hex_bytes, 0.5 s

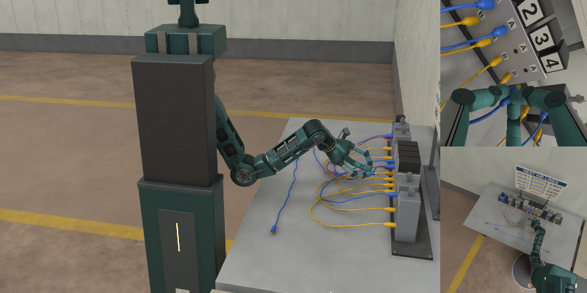R 468 750 1466, 83 51 -20, 5 -43 -90, 5, tips 0 -15 151, 3 1 145, -13 7 152. Base. Camera 874, -1 40 91, 100 4 0

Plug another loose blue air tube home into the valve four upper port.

81584D95A90189E75BFFA800800800800800800800800800800800800
